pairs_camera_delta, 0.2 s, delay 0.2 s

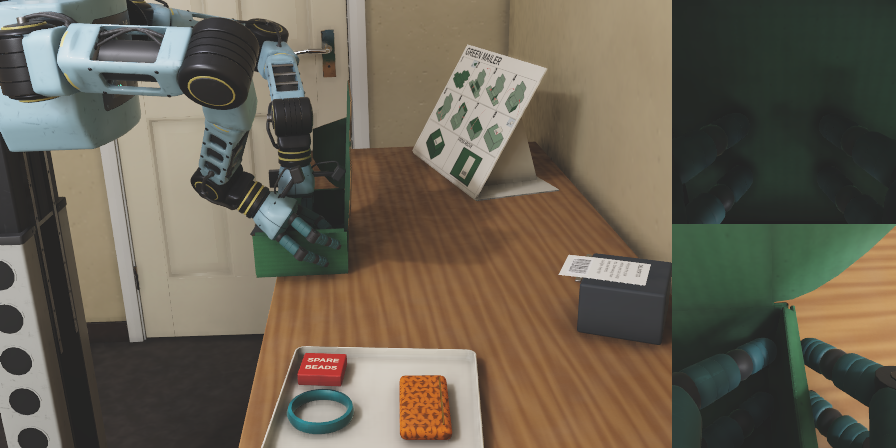R -13 41 1316, 83 55 9, -9 30 -95, 10, tips 19 -12 129, 19 15 130, -19 15 130, -19 -14 129. L -68 16 1472, 5 94 34, 0 34 -94, 40, tips 19 28 131, 19 -28 131, -19 -28 131, -19 29 131. Base. Camera 534, -5 -94 -34

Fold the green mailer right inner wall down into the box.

R: position x=+1 y=+0 z=-1 rotation rx=+0.0 ry=-1.0 rz=+1.0 grip=-1 thumb thumb_x=+0 thumb_y=+1 thumb_z=+0 index index_x=+0 index_y=-1 index_z=+0 middle middle_x=+0 middle_y=-1 middle_z=+0 ring ring_x=+0 ring_y=+3 ring_z=-1 | L: position x=+0 y=+11 z=+6 rotation rx=-0.2 ry=+0.1 rz=-0.1 grip=+6 thumb thumb_x=+0 thumb_y=+0 thumb_z=+1 index index_x=+0 index_y=-5 index_z=+1 middle middle_x=+0 middle_y=-2 middle_z=+1 ring ring_x=+0 ring_y=+1 ring_z=+1 | base forward=+0 left=+0 turn_left=+0.0
